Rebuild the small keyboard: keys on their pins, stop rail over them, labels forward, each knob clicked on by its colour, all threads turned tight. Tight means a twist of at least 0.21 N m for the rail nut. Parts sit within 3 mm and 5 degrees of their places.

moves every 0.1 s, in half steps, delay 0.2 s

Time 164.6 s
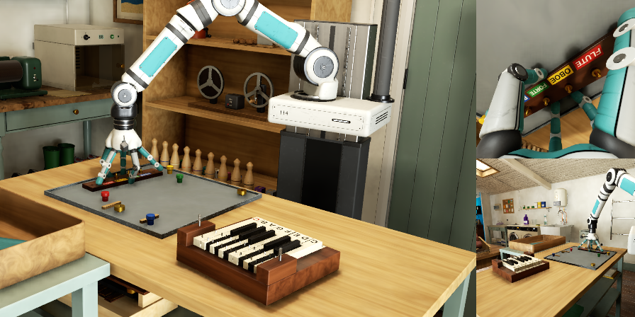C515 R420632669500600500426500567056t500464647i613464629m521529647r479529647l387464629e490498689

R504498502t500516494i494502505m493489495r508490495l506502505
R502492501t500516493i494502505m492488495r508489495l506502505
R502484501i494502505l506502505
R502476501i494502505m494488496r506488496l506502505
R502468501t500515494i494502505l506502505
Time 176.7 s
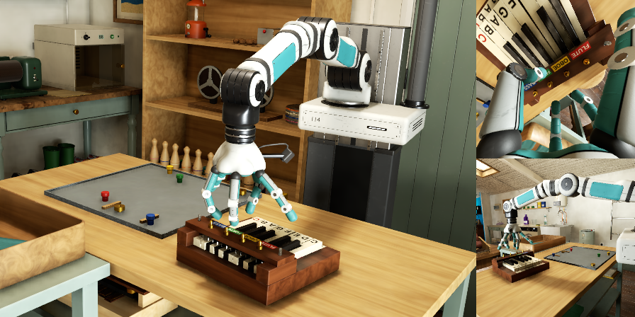C515 R503598527501600501431502427051t500467647i613463629m520528647r480527647l388463630e547517615

R430476579t500502499m499499499r501499499
R428484583t500507497i498501502m496495498r504495498l501500500
R428490583t500503500i500501500m498498500r501498500l499500499
R428492583r502497501
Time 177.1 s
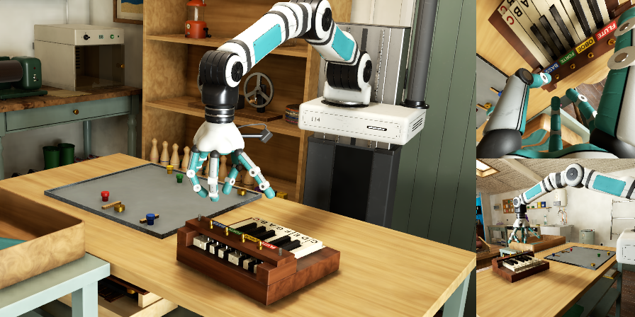C515 R488594544501600501431501427035t500476645i612463629m516521646r485521646l390464631e542505624

R428492583t500501501i501500499m498498501r502498501
R428494583t500503499i500499500m498497499r502497499
R428496583t500509495i498500502m495493496r505493496l501500500
R428498583t500499500i500499500m500499500r500499500l498499498
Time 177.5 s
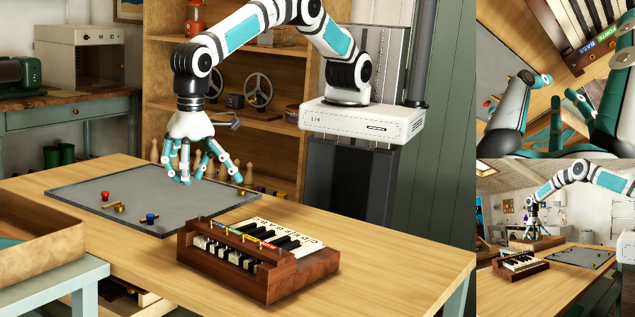C515 R474593559502600501431502427030t500478646i613464629m514519646r487518647l389464631e536499633

R428498583499500502500t500502499i499501501m499498499r502498499l498499498
R428498583t500503499i495502504m498497499r503497499l500500499
R430500584t500507497i494502505m496495497r504495497l504502504
R429502581t500496503i502499498m501502502r498503502l496499496
